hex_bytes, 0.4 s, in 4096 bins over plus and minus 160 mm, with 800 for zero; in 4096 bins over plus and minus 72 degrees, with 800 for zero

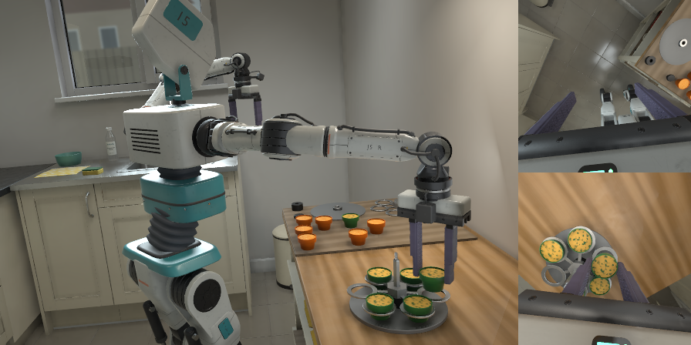R 321 428 842, 0 100 0, 74 0 -68, 53. L -65 207 1720, 0 100 0, 68 0 -73, 128. Base. Camera 1373, -2 22 98, 100 8 0

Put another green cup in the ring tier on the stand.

80F7FC8518008008009C0800800800800800800000800800800
